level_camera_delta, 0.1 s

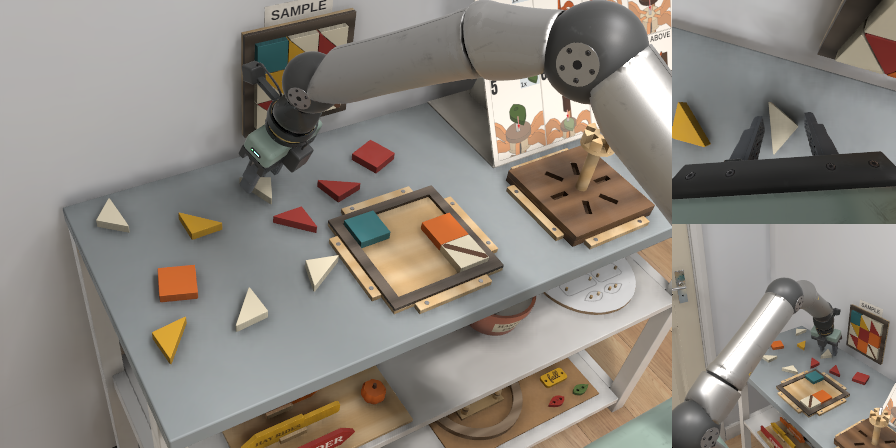R -48 796 894, -29 93 23, 64 0 77, 48. Camera 823, 6 70 71, 100 -8 0

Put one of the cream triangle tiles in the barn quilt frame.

R500505501
